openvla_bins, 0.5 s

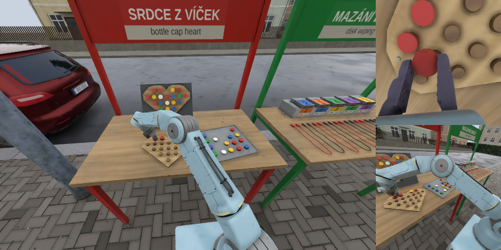R -215 85 836, 23 58 78, 77 39 -51, 30. Base. Camera 658, 0 -79 -62

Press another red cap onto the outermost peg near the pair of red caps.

89 140 126 128 128 128 5 128 128 128
